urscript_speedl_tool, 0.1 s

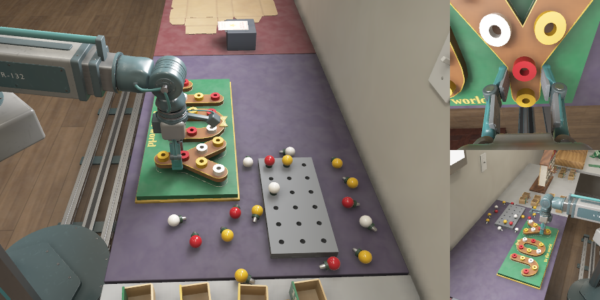R -118 641 654, 0 100 0, 3 0 -100, 41. Base. Camera 1457, 0 69 73, 100 0 0

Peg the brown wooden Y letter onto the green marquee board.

speedl(in_tool([0.000, 0.000, 0.021, 0.00, 0.00, 0.00]), a=5)
rq_move(171)
set_base([0.000, 0.000, 0.00])
